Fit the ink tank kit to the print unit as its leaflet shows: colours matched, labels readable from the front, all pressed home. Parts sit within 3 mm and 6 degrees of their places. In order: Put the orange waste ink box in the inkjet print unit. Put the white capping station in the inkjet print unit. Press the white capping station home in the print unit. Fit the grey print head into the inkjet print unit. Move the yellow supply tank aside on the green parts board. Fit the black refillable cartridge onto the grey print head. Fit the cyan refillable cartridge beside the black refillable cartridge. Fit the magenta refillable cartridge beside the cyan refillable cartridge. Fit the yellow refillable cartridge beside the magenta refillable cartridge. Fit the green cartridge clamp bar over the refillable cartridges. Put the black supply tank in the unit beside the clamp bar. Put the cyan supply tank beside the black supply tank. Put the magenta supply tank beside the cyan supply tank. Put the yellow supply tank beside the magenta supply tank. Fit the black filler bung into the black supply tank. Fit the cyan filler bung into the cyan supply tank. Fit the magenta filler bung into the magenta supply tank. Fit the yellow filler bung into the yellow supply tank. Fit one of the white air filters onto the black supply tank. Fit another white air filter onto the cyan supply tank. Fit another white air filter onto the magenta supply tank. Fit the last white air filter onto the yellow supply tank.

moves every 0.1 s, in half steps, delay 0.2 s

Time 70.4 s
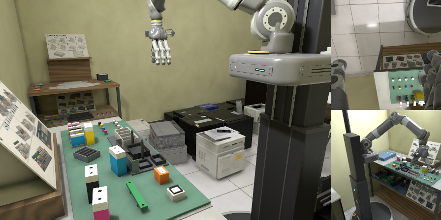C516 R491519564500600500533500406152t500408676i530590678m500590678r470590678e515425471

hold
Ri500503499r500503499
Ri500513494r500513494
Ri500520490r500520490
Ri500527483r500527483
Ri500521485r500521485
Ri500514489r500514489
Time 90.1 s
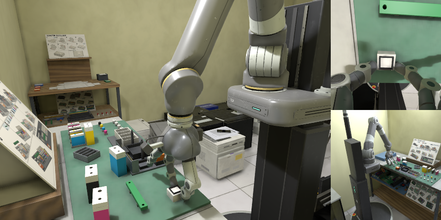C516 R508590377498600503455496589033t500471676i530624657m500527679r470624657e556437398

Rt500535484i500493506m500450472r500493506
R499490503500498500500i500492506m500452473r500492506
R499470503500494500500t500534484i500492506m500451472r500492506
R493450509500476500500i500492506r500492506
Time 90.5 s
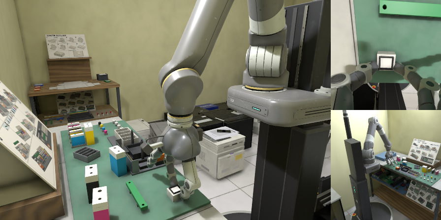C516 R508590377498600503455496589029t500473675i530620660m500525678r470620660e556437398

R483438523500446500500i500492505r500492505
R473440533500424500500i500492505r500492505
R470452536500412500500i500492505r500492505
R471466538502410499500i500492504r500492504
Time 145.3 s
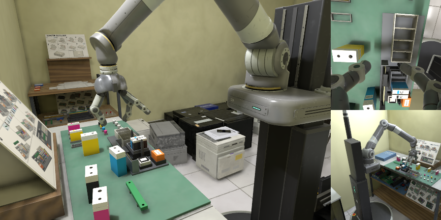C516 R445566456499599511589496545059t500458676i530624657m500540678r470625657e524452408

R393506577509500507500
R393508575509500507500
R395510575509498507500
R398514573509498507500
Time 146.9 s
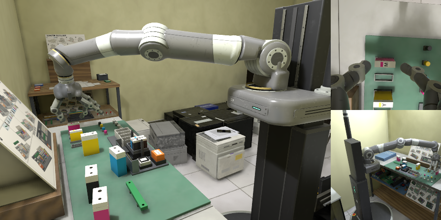C516 R392575493490596526589497545059t500458676i530624657m500540678r470625657e493497446

R500536500
R500526500
R500514500
hold
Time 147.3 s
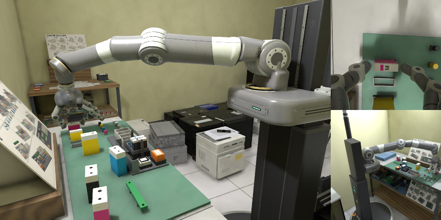C516 R392584493490596526589497545059t500458676i530624657m500540678r470625657e492502446

hold
hold
R500500500t500505500m500496501
hold
Rt500505500m500495500
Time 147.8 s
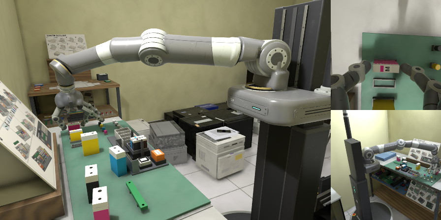C516 R392585493490596526589497545057t500458676i530624657m500539678r470625657e492502446

Rt500506500m500494500
Rt500506500m500494500
Rt500502500m500499500
Rt500513496i500497503m500480494r500496503
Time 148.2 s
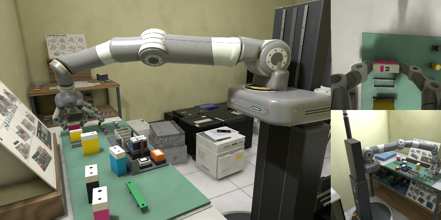C516 R392585493490596526589497545048t500464676i530624657m500534679r470625657e492502446

Rt500526491i500494505m500461484r500493506
Rt500535485i500493506m500448474r500493506
Rt500534486i500492506r500492506
R500490500t500535486i500492506m500448474r500492506
R502472499t500534487i500492506r500492506
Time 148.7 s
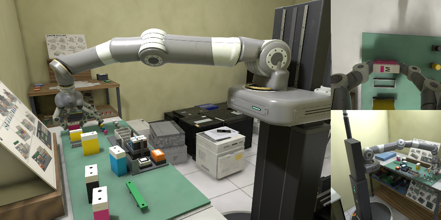C516 R392585493490596526589497545043t500467675i530619662m500533678r470618662e492502446

R512446492i500492505r500492505
R530422477i500492505r500492505
R550420461i500492505r500492505
R565434454i500492505r500492505
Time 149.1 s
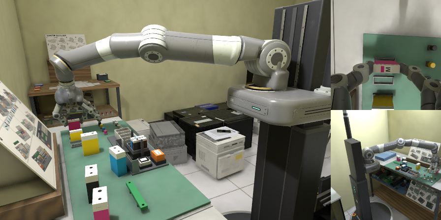C516 R393579493490596526589497545043t500467675i530610668m500533678r470610669e493497443

R574450451i500491504r500493503
R584458443
R595464433i500495502r500497501
R602470429r500497501
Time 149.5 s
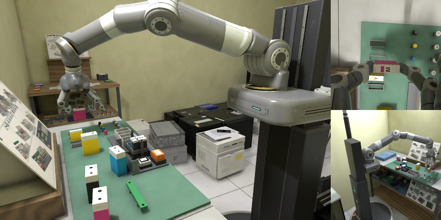C516 R406564483489596525589498546043t500467675i530600674m500533678r470600674e502475426

R606478427
R608486427
R608492427
R608500427
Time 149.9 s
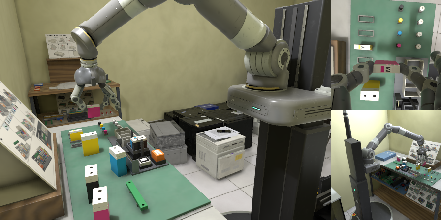C516 R431557466488596525589499546043t500467675i530595676m500533678r470595676e524453406

R608508427
R606518427
R602530429
R583546442
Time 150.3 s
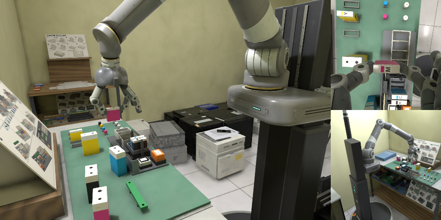C516 R452557452489596525589499546043t500467675i530595676m500533678r470595676e540445398

R562560458
R533558478
R510542492
R502522499
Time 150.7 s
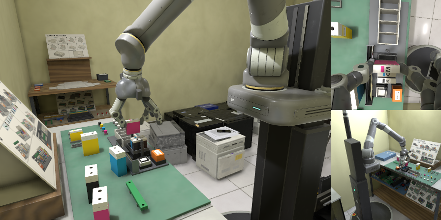C516 R471567439489596526589498545043t500467675i530595676m500533678r470595676e553444390

hold
R501500502
hold
R500500500
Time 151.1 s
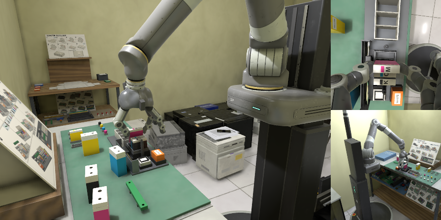C516 R472573438490596526589497545043t500467675i530595676m500533678r470595676e551446388

R499506498
R497512499499502498500
R497512499
R498508501
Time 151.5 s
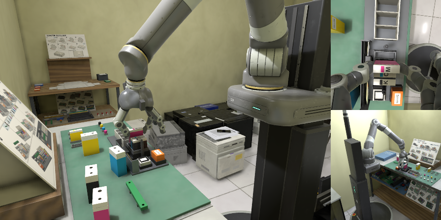C516 R472573438490596526589497545043t500467675i530595676m500533678r470595676e550446388

R500506500
R500508500
R500508500
R500508500
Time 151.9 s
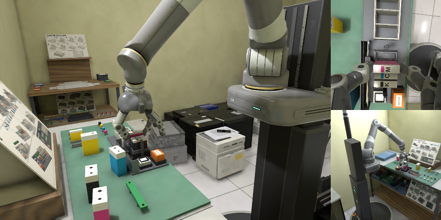C516 R472576438491596526589496545043t500467675i530595676m500533678r470595676e548448388

R500506500
hold
hold
R500510500
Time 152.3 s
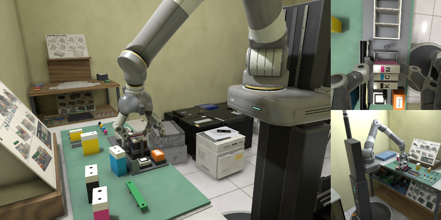C516 R472577438491596526590497544042t500467675i530595676m500533678r470595676e548448388

R500514500
R500516500
R500516500
R500518500
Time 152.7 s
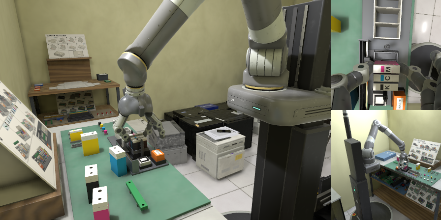C516 R472578438491596526590497544042t500467675i530595676m500533678r470595676e547449387

R500520500
R500522500
R500518500
hold
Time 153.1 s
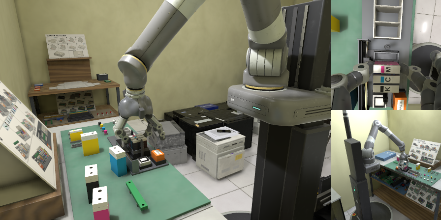C516 R472580438491596526589497544042t500467675i530595676m500533677r470595676e546450387

hold
R500512500
R500504500
R500498500500500500500
R500494500
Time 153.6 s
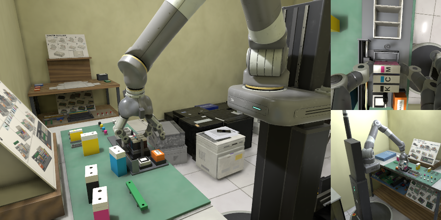C516 R472580438491596526589497545042t500467675i530595676m500533677r470595676e546450387

R500492500
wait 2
Rt500518495m500472491
Rt500501500m500499500
Rt500499500m500501500
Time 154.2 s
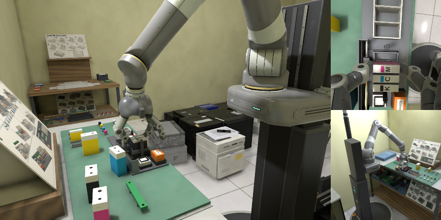C516 R472579438491596526589497545043t500467675i530595676m500533678r470595676e547449387

R500496500t500498500m500502500
Rt500497499m500502499
Rt500494500i500509496m500504500r500509496
Rt500494500i500517491m500504500r500519490
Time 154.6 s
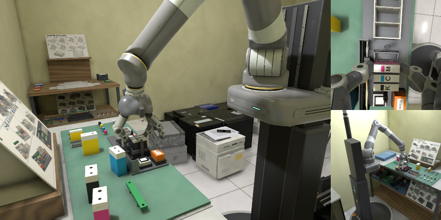C516 R472579438491596526589497545048t500465676i530595676m500536678r470595676e547449387

Ri500517490r500520488
Ri500516489r500516489
Ri500514490r500512491
R500492500i500511492r500508493
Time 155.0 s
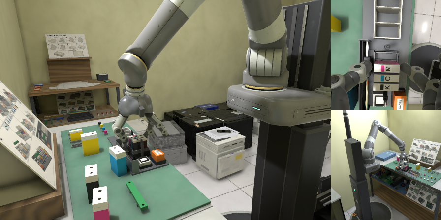C516 R472579438491596526589497545058t500459676i530611667m500540678r470613666e547449387

R500476500i500506495r500505496
R498460501
R497448503i500502498
R481452511499500498500
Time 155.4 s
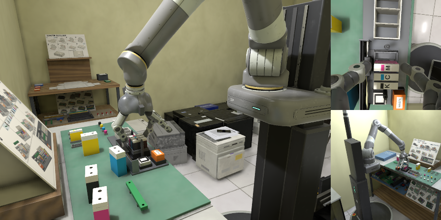C516 R472576438491596526589497545058t500458676i530623658m500540678r470623658e548448387

R455470522495500498500
R426486536492500496500
R404494546490500495500
R395496551488500496500
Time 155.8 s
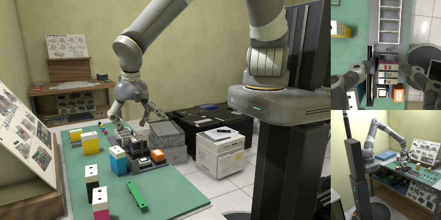C516 R467567440491597524589497545058t500458676i530622659m500540678r470625657e548445391

R392500554488500496500
R390504555488500496500
R389506553488498496500
R395510551488498496500
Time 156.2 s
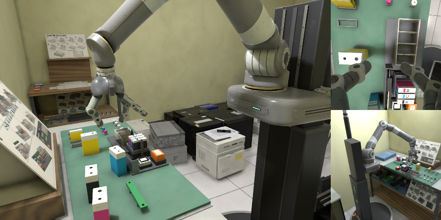C516 R445566451496599517589496545059t500458676i530622659m500540678r470624657e527453402

R403512549489500498500
R409516544489500499500
R419518536489500499500
R429522533492500501500
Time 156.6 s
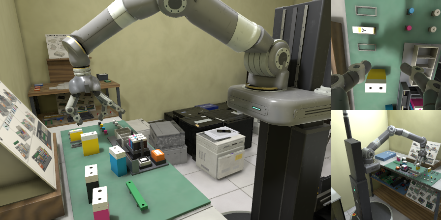C516 R419568463501600508589495545059t500458676i530622659m500540678r470624657e504472424

R445524525494500500500
R465528514494500502500
R479522507
hold
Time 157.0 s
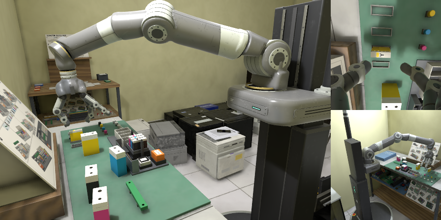C516 R407572470503600503589496545059t500458676i530622659m500540678r470624657e496485436

hold
R500500500
hold
R500510500
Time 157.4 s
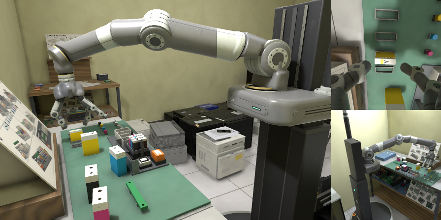C516 R404575471502600502589497545059t500458676i530622659m500540678r470624657e495488440

R500524500
R500536500
R500538500
R500532500
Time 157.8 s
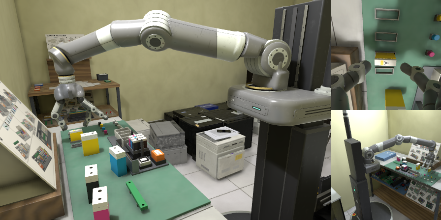C516 R404579471502600502589498545059t500458676i530622659m500540678r470624657e494491439

R500520500
R499508498
hold
hold
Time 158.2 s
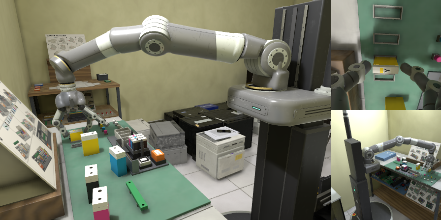C516 R404585471502600502589498545059t500458676i530622659m500540678r470624657e494493440

R500500500
hold
Rt500505500i500502498m500495500
hold
Rm500495500
Rt500505500m500495500
